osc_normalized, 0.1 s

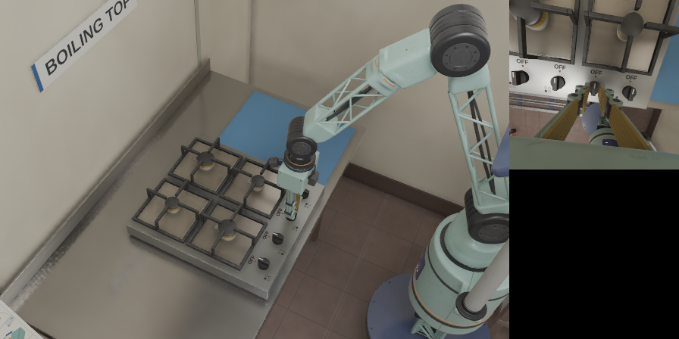R 580 186 928, 0 0 -100, 1 -100 0, 24. Camera 269 1171 2376, 26 -57 -78, -89 -45 3

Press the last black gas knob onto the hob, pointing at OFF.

[-0.001, -0.013, 0.141, 0.000, 0.000, 0.000, 0.73]
